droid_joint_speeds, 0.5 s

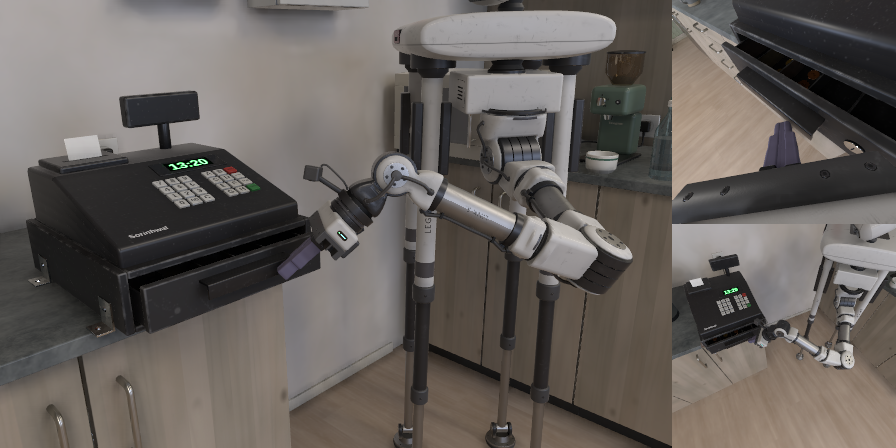R joints -13 72 69 112 110 67 -11, 622 -451 961, 11 -75 -65, -99 -14 0, 0. Torso joints 573. Camera 1446 -362 1298, -95 -1 -30, -1 100 -2

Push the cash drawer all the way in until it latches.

[0.12, 0.03, 0.03, 0.01, 0.08, 0.00, -0.13, 1.00, 0.000]
